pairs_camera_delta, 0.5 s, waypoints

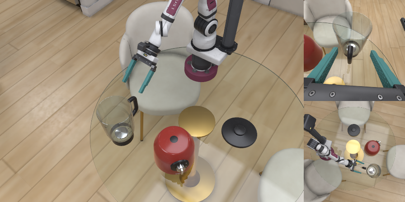R -75 -65 1052, -46 86 19, -75 -50 43, 80. Camera 1030, -7 -59 -80

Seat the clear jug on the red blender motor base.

position x=+1 y=+63 z=+56 rotation rx=-0.2 ry=+0.8 rz=+0.1 grip=-25
